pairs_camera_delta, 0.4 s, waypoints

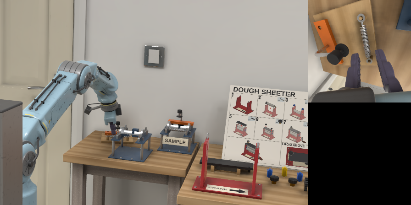R -163 102 2062, 13 89 44, 5 43 -90, 25. Camera 604, 6 -98 -21

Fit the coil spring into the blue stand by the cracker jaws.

position x=+1 y=+25 z=+3 rotation rx=+0.0 ry=+0.1 rz=+0.1
